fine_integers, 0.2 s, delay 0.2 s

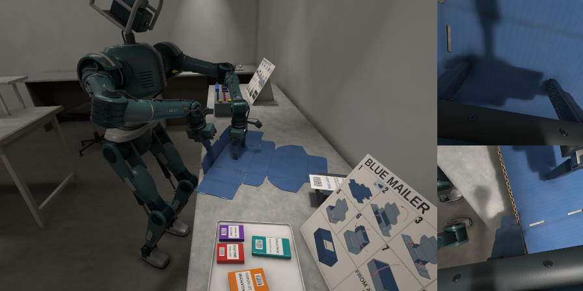R 405 -80 74, 15 32 -94, 99 -2 15, 0. L 502 40 15, 2 0 -100, 2 -100 0, 110. Base. Camera 794 -857 551, -36 81 -47, 92 39 -4
40497,-7953,7393,-21004,-21082,-5055,0,50234,4040,1482,31413,342,246,10956,0,0,0

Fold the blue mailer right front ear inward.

36327,-12424,6072,-21657,-22000,-2753,0,49986,4163,193,31436,196,149,11000,-1,2,0
